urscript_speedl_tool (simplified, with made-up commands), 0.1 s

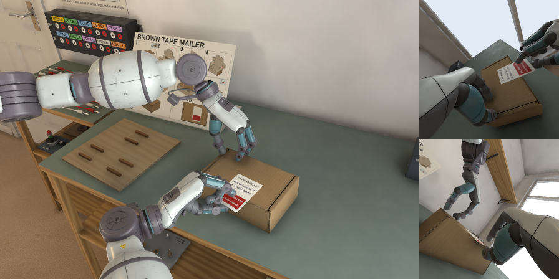R 1 618 597, 81 54 24, 46 -83 31, 9, tips 21 36 153, 24 76 155, 8 54 93. L 20 611 772, 0 100 1, -89 0 46, 30, tips 21 -33 153, 30 -83 154, 5 -83 154. Base. Camera 710, -4 59 81, 100 6 0

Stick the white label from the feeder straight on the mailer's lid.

right: speedl(in_tool([-0.005, -0.012, 0.002, 0.00, 0.00, 0.00]), a=5)
right: rq_move(249)
right: set_thumb([0.000, 0.013, 0.000])
right: set_index([0.001, -0.019, 0.000])
right: set_middle([0.000, 0.000, 0.000])
left: speedl(in_tool([0.000, 0.000, 0.000, 0.00, 0.00, 0.00]), a=5)
left: rq_move(194)
left: set_thumb([0.000, 0.000, 0.000])
left: set_index([0.000, 0.000, 0.000])
left: set_middle([0.000, 0.000, 0.000])
set_base([0.000, 0.000, 0.00])
